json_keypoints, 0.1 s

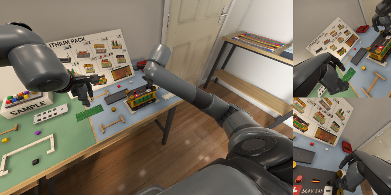R 578 -246 102, 0 0 -100, 96 -28 0, 17, tips 16 23 123, 26 70 125, 6 44 74, -13 41 65. L 492 52 175, 0 1 -100, -99 12 0, 18, tips 16 -22 123, 26 -70 125, 6 -43 75, -13 -40 66. Base. Camera 124 -32 505, 63 -27 -73, -40 -92 0
{"right": {"points": [578.1, -246.1, 222.1, 559.8, -240.8, 102.2, 595.6, -251.4, 102.1], "thumb": [16.2, 22.9, 123.1], "index": [25.6, 69.5, 124.7], "middle": [5.6, 43.9, 74.1], "ring": [-13.2, 40.7, 65.5]}, "left": {"points": [492.5, 51.0, 295.5, 473.4, 54.5, 175.6, 510.8, 49.8, 175.4], "thumb": [16.3, -22.4, 123.2], "index": [25.6, -69.9, 125.0], "middle": [5.6, -43.4, 74.9], "ring": [-13.1, -40.1, 66.4]}, "base": [0.0, 0.0, 0.000]}

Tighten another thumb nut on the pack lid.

{"right": {"points": [576.1, -246.3, 237.9, 557.5, -241.6, 118.0, 593.7, -251.0, 117.9], "thumb": [16.4, 23.0, 123.1], "index": [25.1, 70.0, 124.9], "middle": [5.6, 43.8, 74.7], "ring": [-13.3, 40.3, 67.0]}, "left": {"points": [492.5, 51.0, 295.5, 473.3, 54.4, 175.5, 510.9, 49.8, 175.4], "thumb": [16.4, -21.9, 123.2], "index": [25.0, -70.2, 124.3], "middle": [5.6, -43.5, 74.2], "ring": [-13.3, -40.6, 66.1]}, "base": [0.0, 0.0, 0.001]}
